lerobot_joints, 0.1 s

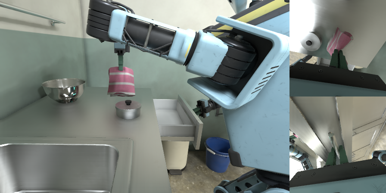R joints 31 57 -49 109 138 -30 -8, 363 -136 804, 23 94 -24, -16 -20 -96, 12. L joints 133 40 -99 84 105 -96 98, 553 251 1093, 0 1 -100, 80 -59 -1, 3. Torso joints 438. Base. Camera -118 658 1205, 72 -61 -32, -64 -77 3
{"right_j1.pos": 30.8, "right_j2.pos": 56.7, "right_j3.pos": -49.1, "right_j4.pos": 109.3, "right_j5.pos": 138.2, "right_j6.pos": -30.5, "right_j7.pos": -7.9, "right_grip.pos": 11, "left_j1.pos": 133.3, "left_j2.pos": 39.6, "left_j3.pos": -99.1, "left_j4.pos": 84.1, "left_j5.pos": 104.9, "left_j6.pos": -96.0, "left_j7.pos": 97.5, "left_grip.pos": 3, "t1.pos": 438.0, "forward.pos": 0.0, "left.pos": 0.0, "turn_left.pos": 0.0}

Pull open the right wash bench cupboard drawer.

{"right_j1.pos": 29.2, "right_j2.pos": 58.2, "right_j3.pos": -48.1, "right_j4.pos": 110.3, "right_j5.pos": 139.2, "right_j6.pos": -31.1, "right_j7.pos": -9.0, "right_grip.pos": 0, "left_j1.pos": 133.7, "left_j2.pos": 39.6, "left_j3.pos": -98.8, "left_j4.pos": 85.4, "left_j5.pos": 105.6, "left_j6.pos": -96.1, "left_j7.pos": 98.9, "left_grip.pos": 0, "t1.pos": 437.5, "forward.pos": -0.1, "left.pos": 0.0, "turn_left.pos": 0.0}
